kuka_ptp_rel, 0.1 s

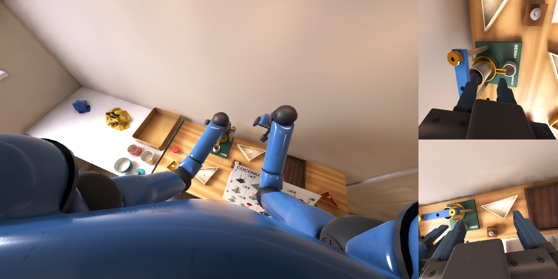R joints -1 14 120 0 -109 15, 552 -207 367, 42 1 -91, -22 -97 -11, 88. L joints -25 18 89 0 -89 -89, 563 -10 235, 29 -13 -95, -86 39 -32, 37. Torso joints 833. Base. Camera 95 10 962, 49 8 -87, 15 -99 0

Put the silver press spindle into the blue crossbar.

R: GRIP(94.0)
L: PTP_REL {A1 -2.08, A2 -0.73, A3 -1.01, A4 -0.06, A5 1.32, A6 5.26}
L: GRIP(53.3)
